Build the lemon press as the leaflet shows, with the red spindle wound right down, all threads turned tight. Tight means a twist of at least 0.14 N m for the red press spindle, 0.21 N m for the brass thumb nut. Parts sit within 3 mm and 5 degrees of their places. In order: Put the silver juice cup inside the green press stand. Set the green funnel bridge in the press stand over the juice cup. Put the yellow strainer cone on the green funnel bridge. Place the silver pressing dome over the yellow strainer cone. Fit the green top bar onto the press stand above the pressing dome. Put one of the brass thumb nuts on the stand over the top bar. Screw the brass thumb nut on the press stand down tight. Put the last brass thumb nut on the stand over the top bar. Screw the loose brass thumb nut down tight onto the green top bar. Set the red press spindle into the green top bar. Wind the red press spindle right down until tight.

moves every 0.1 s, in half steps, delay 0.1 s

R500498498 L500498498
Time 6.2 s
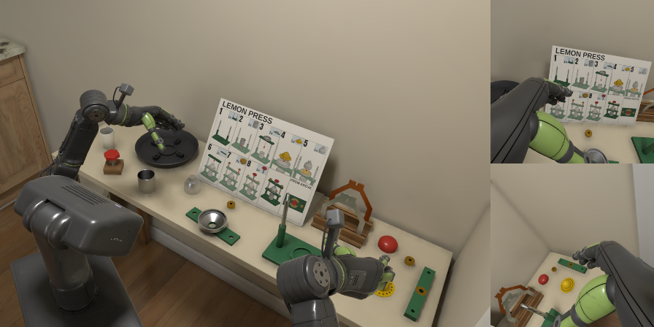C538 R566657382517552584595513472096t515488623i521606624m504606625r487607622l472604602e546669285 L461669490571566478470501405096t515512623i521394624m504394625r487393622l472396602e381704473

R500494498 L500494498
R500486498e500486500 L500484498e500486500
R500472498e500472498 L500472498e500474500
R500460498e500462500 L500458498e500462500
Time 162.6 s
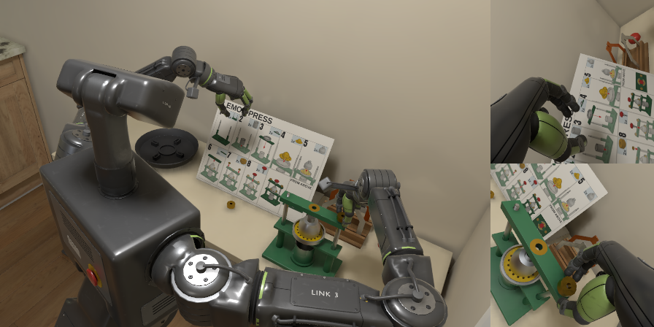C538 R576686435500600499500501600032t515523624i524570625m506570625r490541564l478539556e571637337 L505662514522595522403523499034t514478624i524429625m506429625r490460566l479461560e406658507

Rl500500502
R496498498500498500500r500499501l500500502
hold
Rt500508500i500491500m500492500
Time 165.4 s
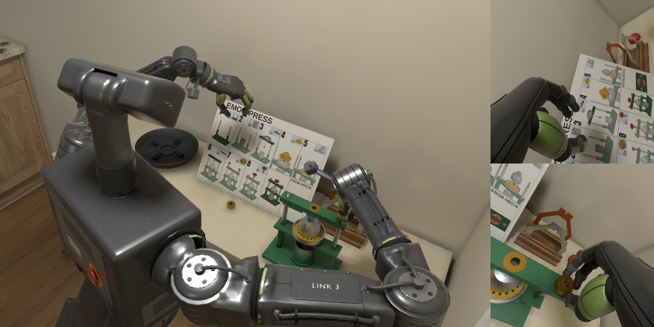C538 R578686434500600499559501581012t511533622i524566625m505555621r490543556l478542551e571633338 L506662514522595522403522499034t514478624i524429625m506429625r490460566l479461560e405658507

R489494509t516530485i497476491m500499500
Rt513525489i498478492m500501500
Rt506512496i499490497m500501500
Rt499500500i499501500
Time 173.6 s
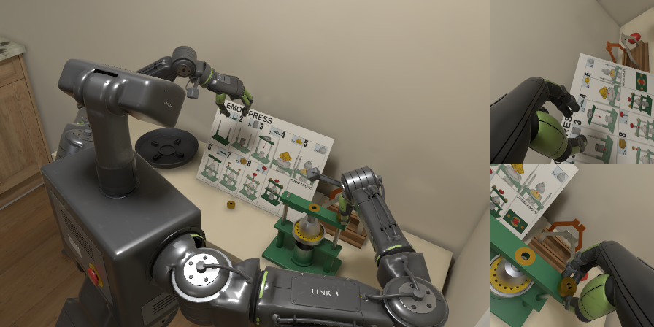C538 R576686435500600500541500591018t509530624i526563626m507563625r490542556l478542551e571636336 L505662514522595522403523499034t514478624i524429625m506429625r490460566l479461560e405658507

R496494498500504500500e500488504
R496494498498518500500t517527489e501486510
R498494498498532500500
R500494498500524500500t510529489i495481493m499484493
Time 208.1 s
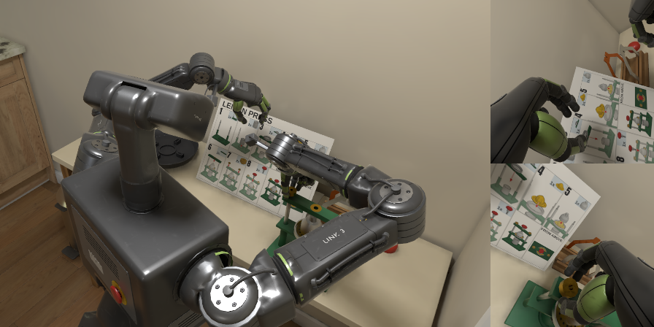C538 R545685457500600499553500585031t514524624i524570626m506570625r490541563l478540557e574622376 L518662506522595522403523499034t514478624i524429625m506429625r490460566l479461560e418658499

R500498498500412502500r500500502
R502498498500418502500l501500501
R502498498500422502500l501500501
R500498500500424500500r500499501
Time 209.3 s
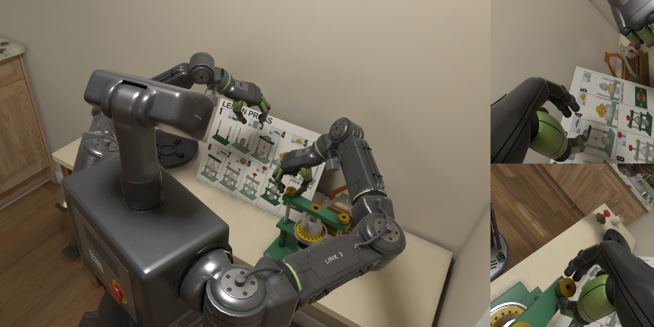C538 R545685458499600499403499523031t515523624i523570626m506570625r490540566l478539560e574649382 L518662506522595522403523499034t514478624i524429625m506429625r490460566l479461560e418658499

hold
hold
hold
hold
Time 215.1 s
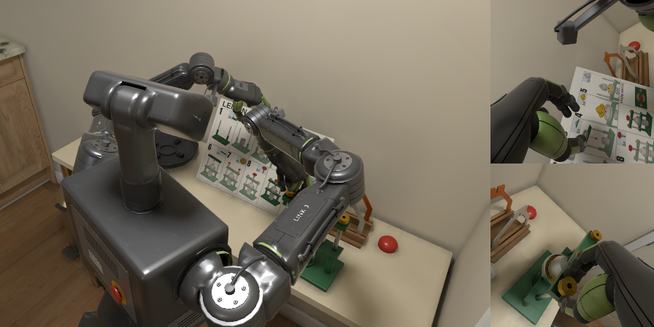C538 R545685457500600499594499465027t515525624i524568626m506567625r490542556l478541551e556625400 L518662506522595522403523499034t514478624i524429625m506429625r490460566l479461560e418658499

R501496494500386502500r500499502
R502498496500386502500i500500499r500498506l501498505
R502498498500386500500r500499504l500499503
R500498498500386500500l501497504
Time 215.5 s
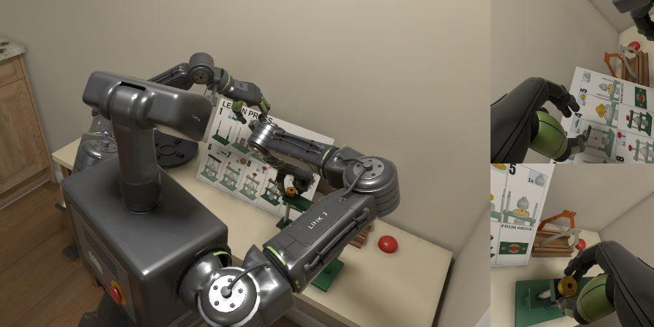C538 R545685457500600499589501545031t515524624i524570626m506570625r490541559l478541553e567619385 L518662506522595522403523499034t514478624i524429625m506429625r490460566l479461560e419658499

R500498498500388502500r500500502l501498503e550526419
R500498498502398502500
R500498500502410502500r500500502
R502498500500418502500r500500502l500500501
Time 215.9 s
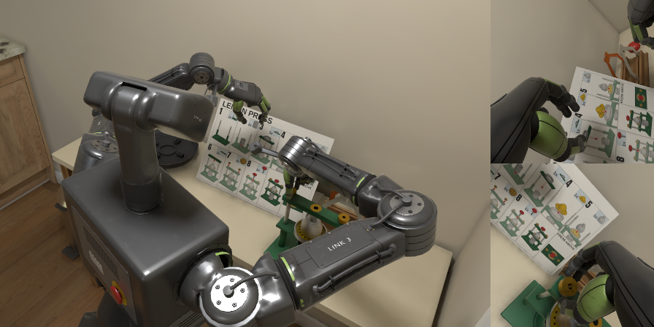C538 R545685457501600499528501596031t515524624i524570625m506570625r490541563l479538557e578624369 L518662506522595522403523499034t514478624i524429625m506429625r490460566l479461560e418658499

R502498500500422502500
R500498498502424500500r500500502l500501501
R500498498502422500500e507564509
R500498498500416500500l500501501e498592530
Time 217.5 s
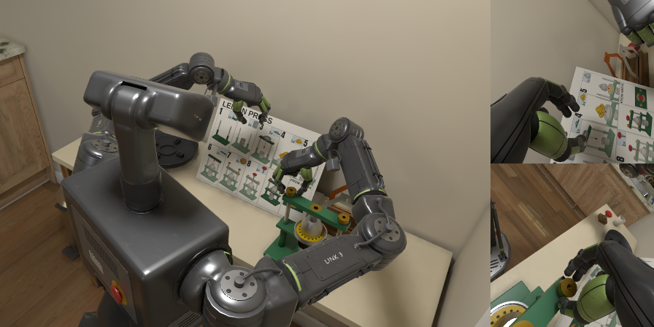C538 R545685457500600499403500524031t515524624i524570625m506570625r491541566l479539559e574649382 L518662506522595522403523499034t514478624i524429625m506429625r490460566l479461560e418658499

hold
Rt500502500i500499500m500498500
Rt500504500i500496500m500496500
Rt500504500m500496500
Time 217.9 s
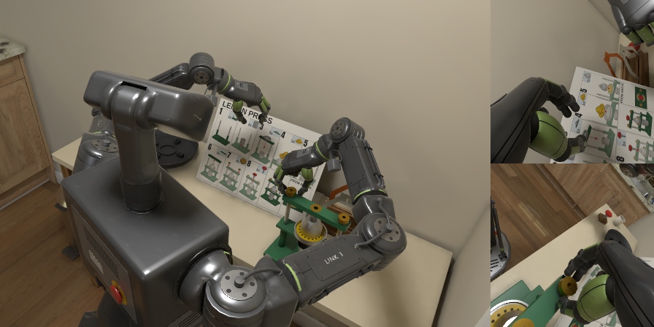C538 R545685457500600499403500524029t515525624i524569625m506569625r491541566l479539559e574649382 L518662506522595522403523499034t514478624i524429625m506429625r490460566l479461560e418658499

Rt500504500i500496500m500496500
Rt500504500i500501500m500495500
Ri499499499m500498499
Rt501510497i499495499m500496498r500500498l500500498
Rt501513496i499494499m500495497r500500497l501500497
R498498496500502500500t501510497m500495498
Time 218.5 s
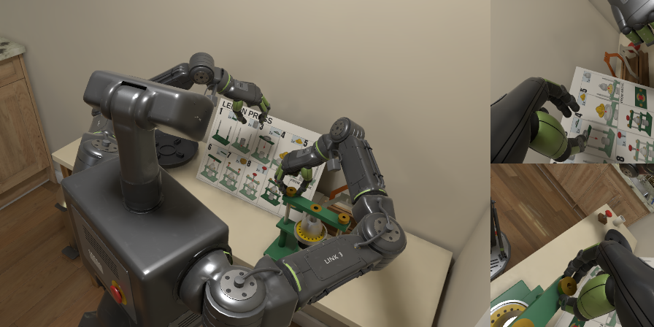C538 R545685457500600499403500524023t515528624i524567625m506566625r491541565l479539559e574649382 L518662506522595522403523499034t514478624i524429625m506429625r490460566l479461560e418658499

R498498496500534500500t501511497i499494499m500494498r499500497l501501497
R500498496500580498500r499500497
R500498496502602498500t501512497l500500498e537482426
R500498496502600500500t501513496i499494498r500501497l500500498e530460433
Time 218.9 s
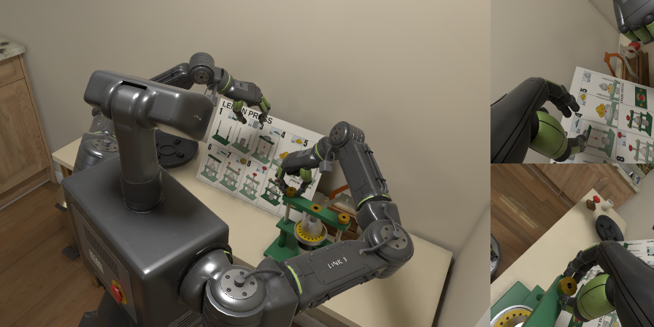C538 R545685457501600499413501550022t515529624i524566625m507565625r490541561l479540555e577649376 L518662506522595522403523499034t514478624i524429625m506429625r490460566l479461560e418658499

R498498496502592502500t501515496i499493498m499493498l500500498
R498498498500586500500t502516495i499492498m499492497r500501497l500501498
R498498498500584500500l500501498e501454490
R500498498500584500500r500501498
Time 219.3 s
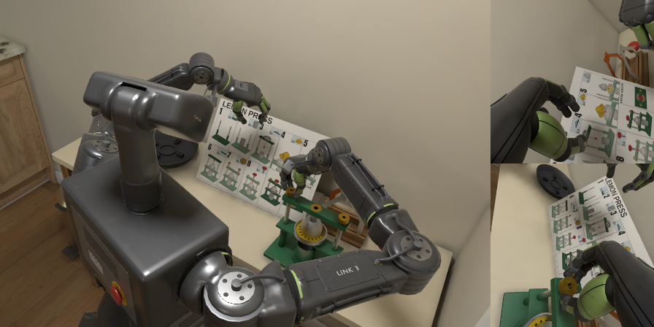C538 R545685457501600499465501594021t514529624i524566625m506565625r490541558l479540553e582641365 L518662506522595522403523499034t514478624i524429625m506429625r490460566l479461560e418658499

R500498496500586500500
R498498498502590500500
R500498498502600500500
R500498498500610500500e460478580
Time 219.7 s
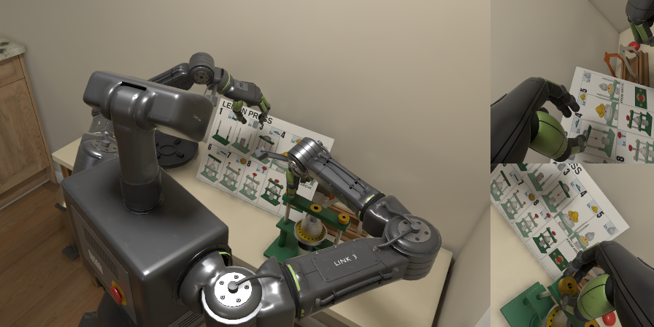C538 R545685457500600499527501596021t514529624i524565625m506565625r490542556l478541551e580634368 L518662506522595522403523499034t514478624i524429625m506429625r490460566l479461560e418658499

R500498498500616500500
R500498498500620500500e441488594
R500500498498620500500e429468588
R498500496498618500500t504516496r500501499l500501499e414434580
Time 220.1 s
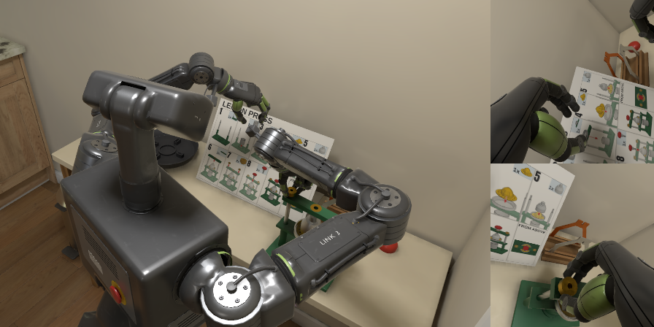C538 R545685457500600499589501545021t514529624i524565625m506564625r490542556l478541551e571631386 L518662506522595522403523499034t514478624i524429625m506429625r490460566l479461560e418658499

R500498496500620498500
R500496496500620500500
R500498496500590500500
R500498496500540500500
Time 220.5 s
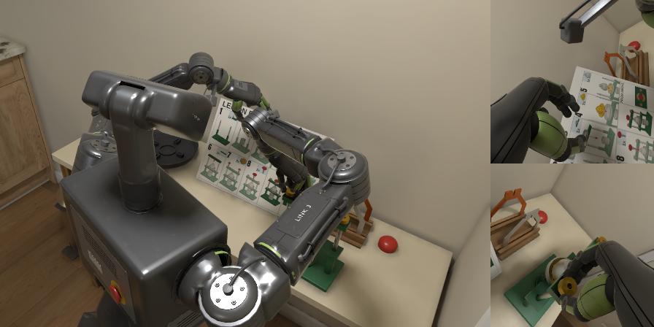C538 R545685457500600499592499460021t515529624i524565625m506564625r490543556l478542550e556625401 L517662506522595522403523499034t514478624i524429625m506429625r490460566l479461560e419658499

hold
hold
Rm500494498
Rt501508498i499497499m500498499
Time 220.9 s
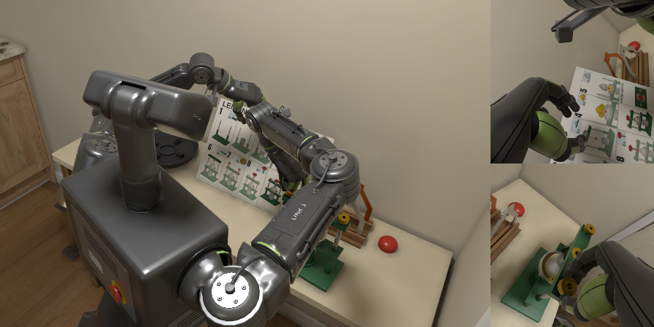C538 R545685457500600499583499445021t515528624i524565625m506564624r490543556l478542550e553627403 L518662506522595522403523499034t514478624i524429625m506429625r490460566l479461560e419658499

R500498496500498500500t499500500i500501500m500501500
R500498496500492500500t500498500i500502500m500502500
R500498496500482500500t500496500i500504500m500504500
R500498496500446500500i500503500e519478478
R500498496500406500500m500502500e531450455
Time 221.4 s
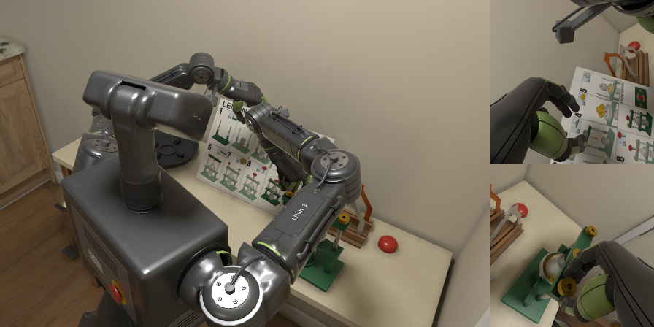C538 R545685457500600499587499450026t515525624i524567625m506566625r490543556l478542550e554627402 L518662506522595522403523499034t514478624i524429625m506429625r490460566l479461560e419658499

R500498496500388500500m500501500r500499502l500499501e541448440
R499498494500386500500r500498506l501498505
R498498496500386502500m500501500r500499505l500498504
R500496498500386502500r500499503l501499506
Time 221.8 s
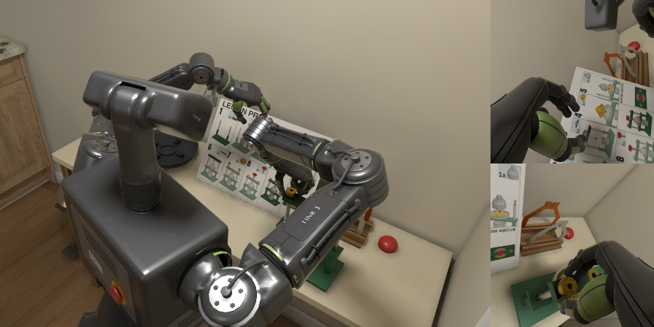C538 R545685457501600499597500523030t515524624i524569625m506569625r490542558l478541552e563618390 L518662506522595522403523499034t514478624i524429625m506429625r490460566l479461560e419658499

R502498498500386500500r500500502
R502498498500388500500l501499504
R500498498500398502500r500500502l500500502e541526430
R500498498502410502500r500500502
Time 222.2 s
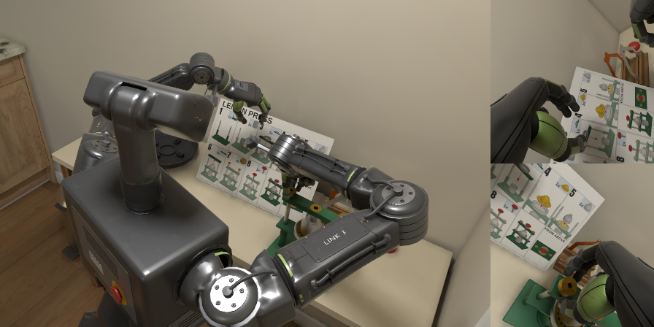C538 R545685457501600498548501588030t515524624i524569625m506569625r490541562l479539558e576622372 L518662506522595522403523499034t514478624i524429625m506429625r490460566l479461560e418658499

R502498500502416502500l500500501
R502498500500420502500r500500502
R502496500500422500500
R500498500500420500500e507568511
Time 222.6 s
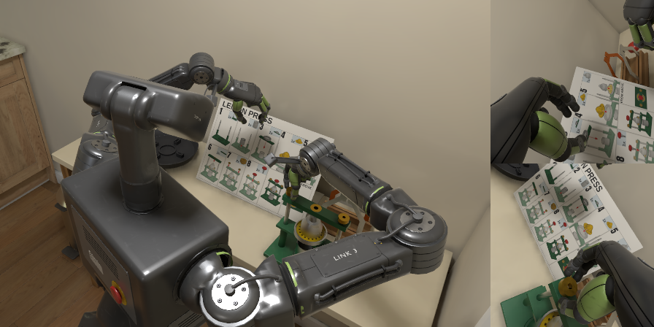C538 R545685457500600499486501599030t515524624i524569625m506569625r490541564l479539560e580628365 L518662506522595522403523499034t514478624i524429625m506429625r490460566l479461560e418658499

R500498500500416500500r500499501e501602528
R500500498500410500500e486604549
R500500496500400500500
R497500496500392500500
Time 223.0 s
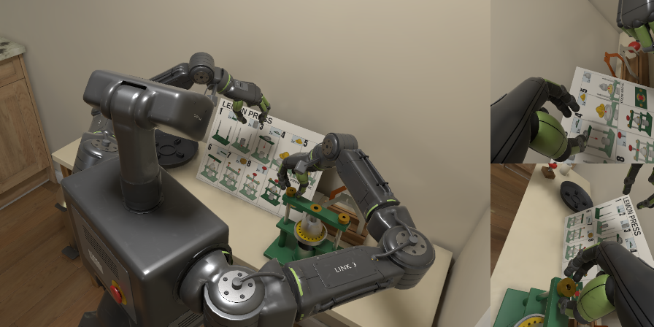C538 R545685457500600499431501573030t515524624i524569625m506569625r490540566l479539560e580645370 L518662506522595522403523499034t514478624i524429625m506429625r490460566l479461560e418658499

R496496498502422500500
R496498498502466500500
hold
hold
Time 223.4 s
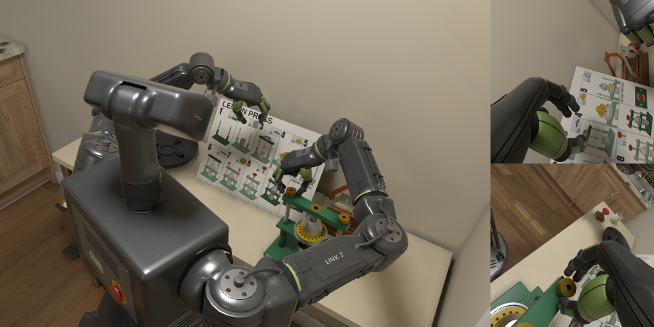C538 R545685458499600500404500527031t515524624i524569625m506569625r490540566l479539560e574649381 L518662506522595522403523499034t514478624i524429625m506429625r490460566l479461560e418658499

hold
hold
hold
R500498500
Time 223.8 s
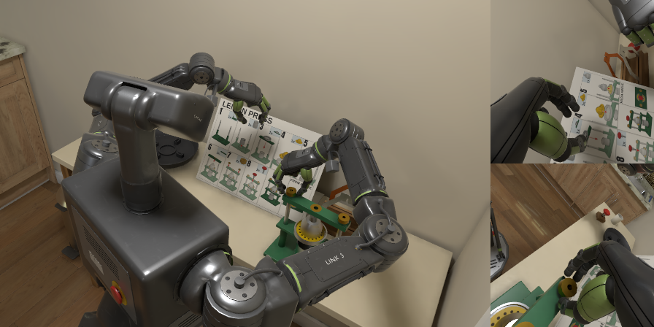C538 R545685457500600500404500527031t514524624i524569625m506569625r490540566l479539560e574649382 L518662506522595522403523499034t514478624i524429625m506429625r490460566l479461560e418658499

R502498498
hold
hold
hold
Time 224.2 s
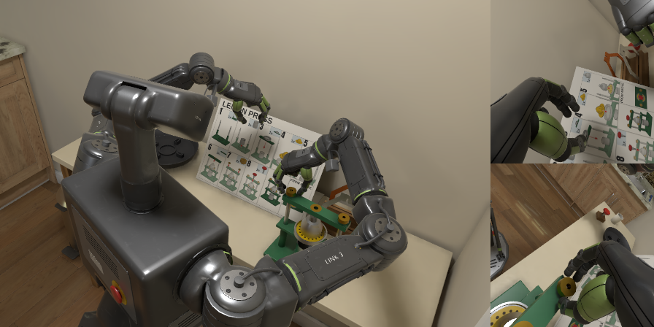C538 R545685458500600500404500527031t514524624i524569625m506569625r490540566l479539560e574649382 L518662506522595522403523499034t514478624i524429625m506429625r490460566l479461560e418658499

Rt501505500i500495500m501496500
hold
Rt500505500i500495500m500496500
Rt500499500i499500500m500496501
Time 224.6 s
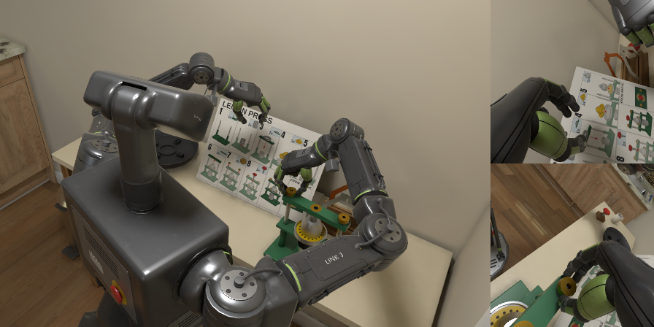C538 R545685458500600500404500527025t515526624i524566626m507566625r490540566l479539560e574649382 L518662506522595522403523499034t514478624i524429625m506429625r490460566l479461560e418658499

Rt500503499i499498499m499500500
Rt501510498i499495499m500498499r500500498l500500498
Rt502517496i499492498m500495497r500500497l501500497
Rt502517495i499491497m500494497
R498498496500518500500t502517495i499490497m500493497r500500497l501501497
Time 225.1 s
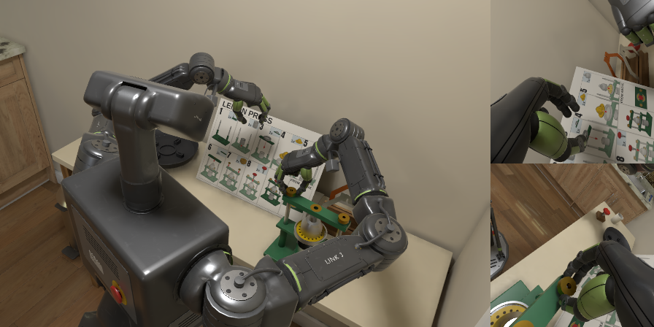C538 R545685458500600500404500527022t515528624i524566625m506564624r490540564l479539558e574649382 L518662506522595522403523499034t514478624i524429625m506429625r490460566l479461560e418658499

R498498496500560498500t501515496m500494498r500500497
R500498496500594498500t502512497i499493498m500496499l500500498e534488434
R500498496502598500500r500500497l500500498e530466433 Le502496500
R500498498502592500500l500500498
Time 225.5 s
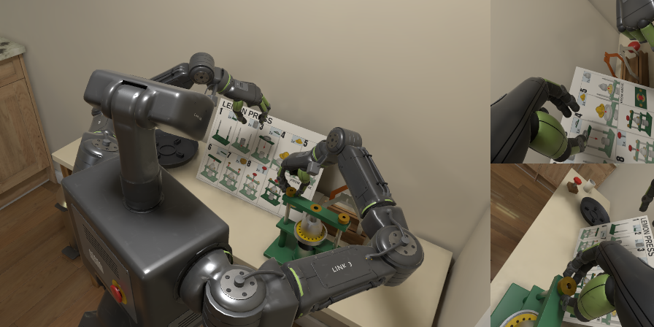C538 R545685457501600499427502568021t513528624i524565625m506564624r491540561l479540555e579648373 L518662506522595522403523499034t514478624i524429625m506429625r490460566l479461560e418658499

R498498498502588500500t504515496i498492498m500495498r500501497l500501498
R498498498502584502500t504513497m500496499l500501498
R498498498500582502500i499493499r499501498e498454496
R498498498500584500500t504515496i499492498m499495498r499501499l500501499
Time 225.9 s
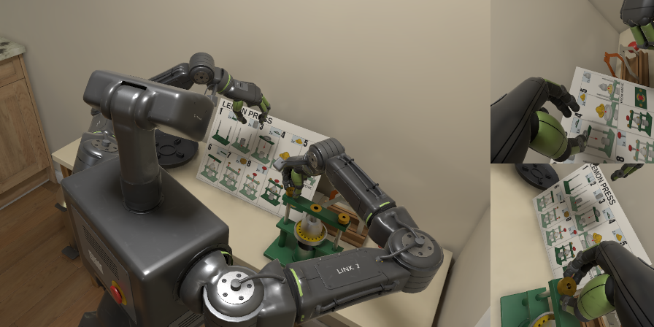C538 R546685457500600499481501598021t514528624i524565625m506564625r491541557l479541552e582640365 L518662506522595522403523499034t514478624i524429625m506429625r490460566l479461560e418658499

R498498498500590500500t505517495i499491498m499494498l500501499
R498498498500594500500t505518495i498491497r500502499
R498498498500604500500e468478569
R498498498500614500500
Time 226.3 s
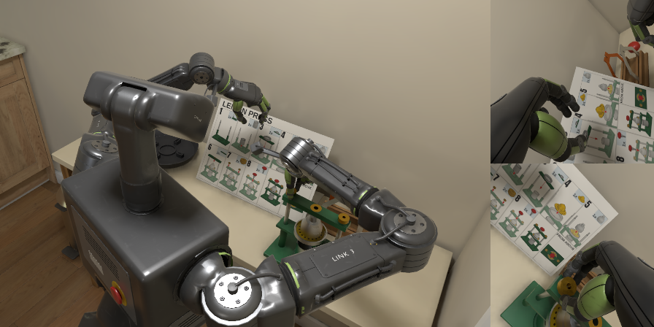C538 R546685457500600499545501589020t514528624i524565625m505563624r490542556l478542551e579633370 L518662506522595522403523499034t514478624i524429625m506429625r490460566l479461560e418658499

R498498498498620498500e442484596
R498498500498622498500e432486597
R498500500498620500500e421460587
R498498498498620500500e419456575
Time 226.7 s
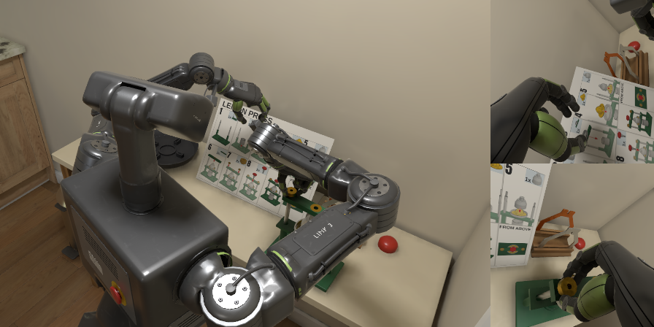C538 R545685457500600499597500524020t513528624i524564625m505563624r490543556l478542551e568629388 L518662506522595522403523499034t514478624i524429625m506429625r490460566l479461560e418658499

R500496498498622498500
R500498498498614498500
R500498498500572500500e463518536
hold
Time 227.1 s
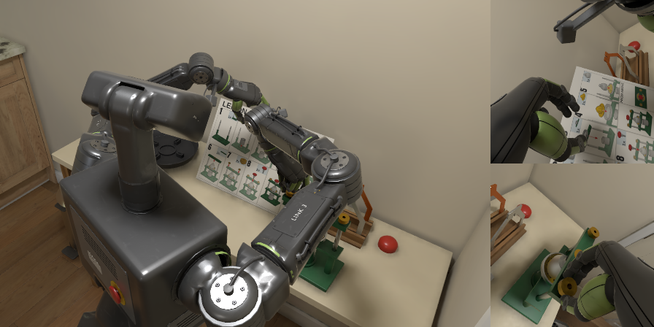C538 R545685457501600499584499445020t513529624i524565625m505563625r490543556l478542551e554626402 L517662506522595522403523499034t514478624i524429625m506429625r490460566l479461560e418658499

R500498496500506502500t507517495
hold
Rt506513496i499493498m500496498
Rt501505499i500498499m500499499
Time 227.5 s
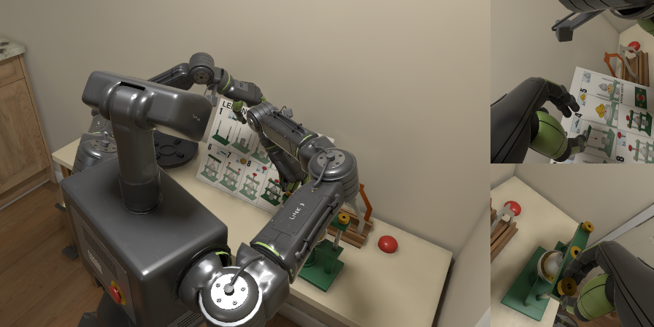C538 R545685457500600500581500441020t514528624i524565625m505563625r490543556l478542551e553626403 L518662506522595522403523499034t514478624i524429625m506429625r490460566l479461560e419658499

R502498498498498500500t499499500i500501500m500501500
R500498498498492500500t499497500i500503500m500503500
R500498498500480502500t500496500i500504500m500504500
R500498496500444502500m500503500e527498479
R501496494500408500500m500502500r500500501l500500501
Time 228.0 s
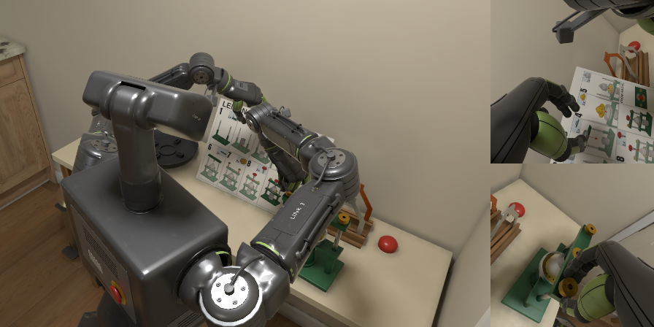C538 R545685457500600499585499447027t512525624i524568625m505566624r490543556l478542551e553626402 L518662506522595522403523499034t514478624i524429625m506429625r490460566l479461560e418658499

R499496494500390500500t501500500m501502500r500500503l501498503
R499496494500386500500t502500500r500499503l501498505
R498498496500384500500m501501501r500498506l500499503
R500500498500384500500r500499504l500500502
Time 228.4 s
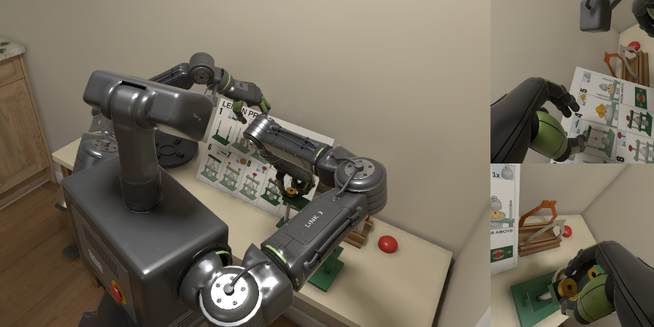C538 R546685457500600499598500519031t513524624i524569625m506569624r490542559l479540554e565623391 L518662506522595522403523499034t514478624i524429625m506429625r490460566l479461560e418658499

R500500498500386502500t501500500r500500504l500500502e557510412
R500498498500388502500r500500502
R500496498500396500500r500500502l500500502
R500498498500406500500r500500502l500500502
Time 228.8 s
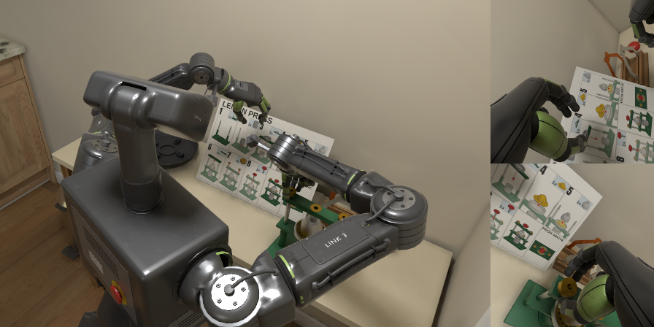C538 R545685457500600499551501586031t515524624i524569625m506569625r490541564l478540557e576625373 L518662506522595522403523499034t514478624i524429625m506429625r490460566l479461560e418658499

R500500498500414502500r500500502
R500500500500418502500r500499501
R502498500502420502500r500499501
R500498500502418500500l501499501e503552510
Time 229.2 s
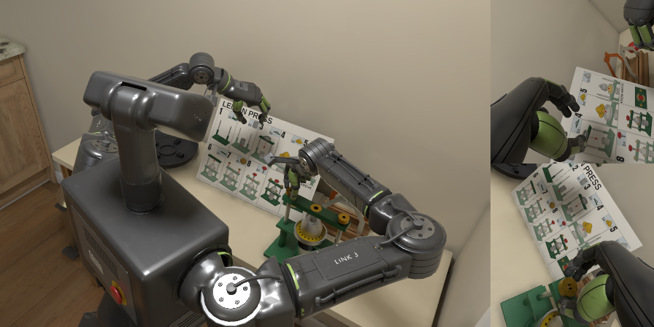C538 R545685457500600498488502599031t515524624i524569625m506569625r490541566l478540559e581631365 L518662506522595522403523499034t514478624i524429625m506429625r490460566l479461560e418658499

R500498498500414500500e496582530
R498498498500410500500e484590546
R498500496500402500500
R498500496500396498500
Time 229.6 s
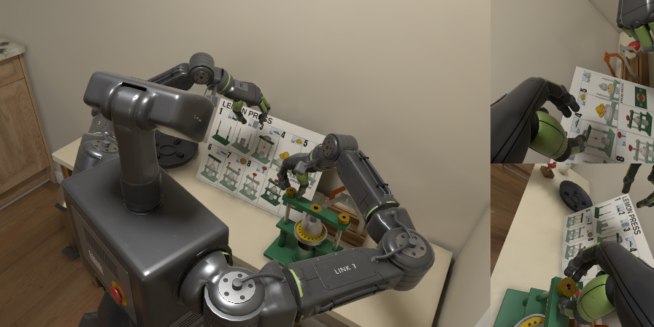C538 R545685458500600499432501573031t515524624i524569625m506569625r490540566l479539560e580646370 L518662506522595522403523499034t514478624i524429625m506429625r490460566l479461560e418658499

R496498498502426500500
hold
hold
R503498494500500498500
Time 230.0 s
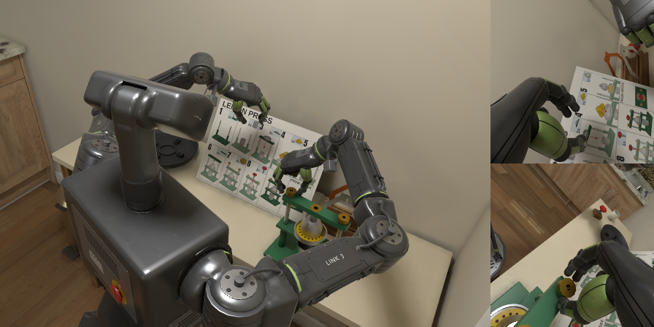C538 R545685458499600500405499530031t515523624i524569625m506569625r490540566l479539560e575649381 L518662506522595522403523499034t514478624i524429625m506429625r490460566l479461560e418658499

hold
hold
R500498498
R502498496
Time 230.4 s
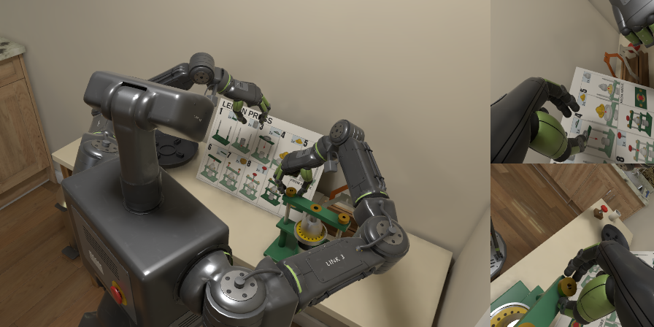C538 R545685458500600499405500530031t515523624i524569625m506569625r490540566l479539560e575649381 L518662506522595522403523499034t514478624i524429625m506429625r490460566l479461560e418658499

hold
hold
hold
hold
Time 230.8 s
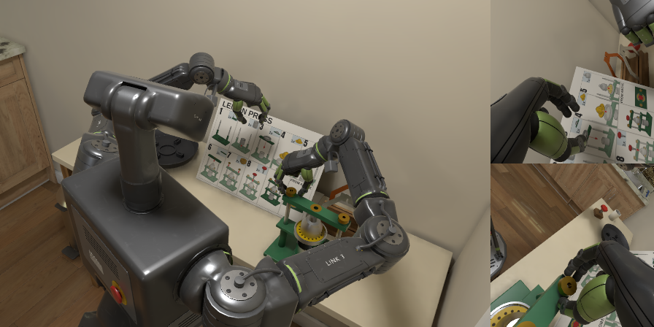C538 R546685457500600499405500530031t515523624i524569625m506569625r490540566l479539560e575649381 L518662506522595522403523499034t514478624i524429625m506429625r490460566l479461560e418658499

hold
Rt500505500i500496500m500495500
hold
Ri500496500m500494500
Rt500504500i499501500m500499500
Rt500505499i499498500m500497499r500500499l500500499
Rt501511497i499495499m500495497r500500497l500500498
R500498496500504500500t501516495i499491498m500491496l501500497
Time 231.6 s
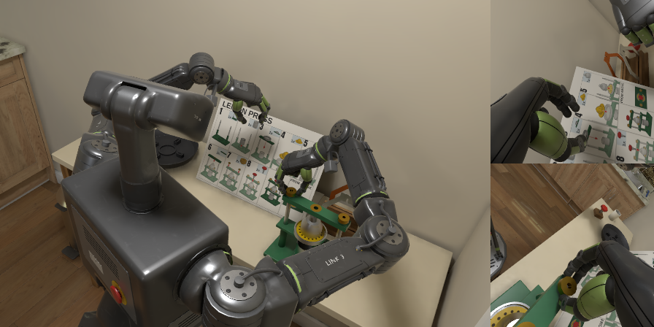C538 R545685458500600499405500530024t515528625i524567625m506565626r490540566l479539560e575649381 L518662506522595522403523499034t514478624i524429625m506429625r490460566l479461560e418658499

R500498496500540500500r500500497
R500498496500580498500t501516495i499490497m499491497r500500497l501501497
R501498494502598498500r500500497e532484431
R501498494502598500500r500500497l500500498
